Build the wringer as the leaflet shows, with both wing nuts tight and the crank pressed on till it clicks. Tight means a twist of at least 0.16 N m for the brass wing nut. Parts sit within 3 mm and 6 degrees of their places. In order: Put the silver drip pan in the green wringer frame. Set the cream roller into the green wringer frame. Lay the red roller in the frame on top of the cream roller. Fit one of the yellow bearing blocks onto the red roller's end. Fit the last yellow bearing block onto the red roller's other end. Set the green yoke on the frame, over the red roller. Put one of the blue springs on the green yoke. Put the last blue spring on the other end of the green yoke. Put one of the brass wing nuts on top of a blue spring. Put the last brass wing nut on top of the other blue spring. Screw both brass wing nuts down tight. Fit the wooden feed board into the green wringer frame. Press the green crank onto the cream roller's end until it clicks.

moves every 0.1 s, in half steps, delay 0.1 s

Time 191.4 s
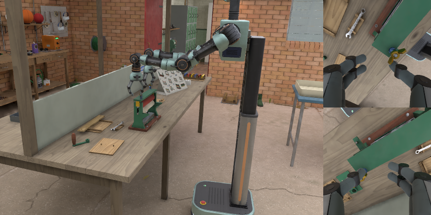C518 R475631796500600500429500430043t500468645i512529646m488529646e554575794 L457632727501600500597499525044t500532646i512471647m488471647e533574705

R481496521499488502500t500502500 L493498529499488502500
R490496531499488502500t500502501 L507496531499488502500t500498500
R504498533500488500500 L523496528500488500500t500499500
R518498531500488500500 L533496521500488500500
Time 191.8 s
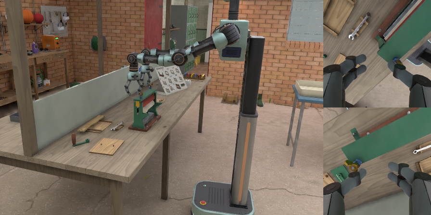C518 R469631798500600500435500424041t500470645i512529646m488529646e549567798 L453632731500600500594500534041t500530646i512471647m488471647e529566708

R530498524499486502500t500499500 L539498510500486500500
R538498514500488500500t500498500 L539498497500488500500t500502500
R540498500500494500500t500497500 L534498484
R537498489 L525498472500498500500t500503500
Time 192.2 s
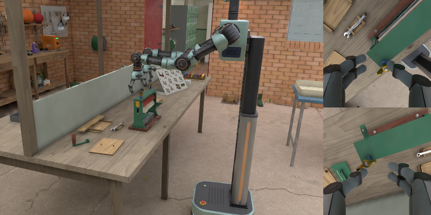C518 R473632804500600500443500418039t500472646i512529646m488529646e554575799 L459631735501600500590499543039t500528645i512471647m488471647e536575710

R529498475 L513500464
R518498470t500498500 L502500465
R509498478t500499500 L499498477
L499498489
